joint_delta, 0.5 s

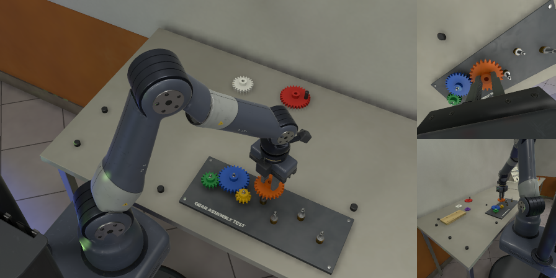R joints 40 30 96 0 53 -24, 377 -265 98, 1 -1 -100, -28 -96 1, 22. Torso joints 457. Base. Camera -330 -480 1177, 54 30 -78, 49 -87 0

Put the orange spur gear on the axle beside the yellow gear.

R505494529499478496478 B500500500
